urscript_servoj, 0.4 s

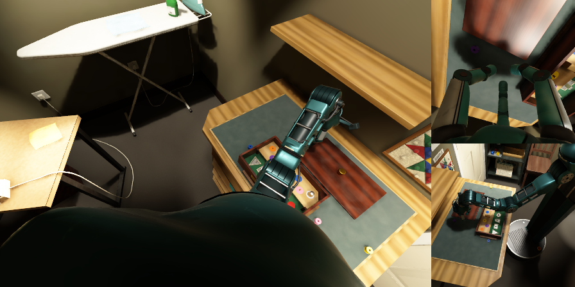R joints 11 40 83 -19 -85 -157, 620 -143 109, 4 -4 -100, -77 63 -5, 30, tips 0 -23 153, 20 12 153, -20 12 152. Torso joints 623. Base. Camera 92 30 703, 47 22 -86, 43 -90 0
servoj([0.1866, 0.7045, 1.4542, -0.3399, -1.4789, -2.7344])
rq_move(203)
set_thumb([0.000, -0.023, 0.153])
set_index([0.020, 0.012, 0.153])
set_middle([-0.020, 0.012, 0.152])
set_torso([0.623])
set_base([0.000, 0.000, 0.0000])

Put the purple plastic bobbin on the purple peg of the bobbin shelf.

servoj([0.2227, 0.7972, 1.0758, -0.2732, -1.1588, -2.7610])
rq_move(204)
set_index([0.020, 0.012, 0.152])
set_base([0.000, 0.000, -0.0003])
